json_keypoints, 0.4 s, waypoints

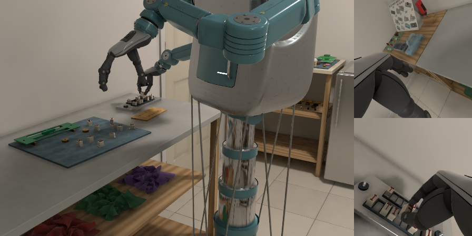R 10 -710 919, 23 -3 -97, 43 -89 12, 5, tips 16 32 124, 15 61 125, 7 45 63. L 469 56 1169, 0 0 -100, -100 0 0, 96, tips 15 12 123, 21 -106 124, 4 -106 125. Base. Camera 915 1009 1406, -51 -80 -31, -84 54 0
{"right": {"points": [-17.9, -707.4, 1036.1, 4.0, -699.1, 917.7, 15.0, -721.8, 920.9], "thumb": [15.6, 32.4, 123.8], "index": [15.4, 61.1, 125.1], "middle": [6.9, 44.6, 63.4]}, "left": {"points": [469.4, 55.9, 1289.2, 411.4, 55.9, 1169.2, 527.4, 56.0, 1169.2], "thumb": [15.2, 12.0, 123.1], "index": [21.2, -105.7, 124.2], "middle": [4.1, -106.2, 125.3]}, "base": [0.0, 0.0, 0.000]}

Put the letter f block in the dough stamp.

{"right": {"points": [-19.2, -708.8, 1033.7, 3.6, -703.5, 915.6, 12.1, -721.4, 918.1], "thumb": [16.5, 43.7, 120.8], "index": [17.1, 49.2, 121.2], "middle": [6.9, 44.6, 63.2]}, "left": {"points": [469.5, 56.0, 1289.2, 411.5, 56.0, 1169.2, 527.5, 56.1, 1169.2]}, "base": [0.0, 0.1, 0.000]}
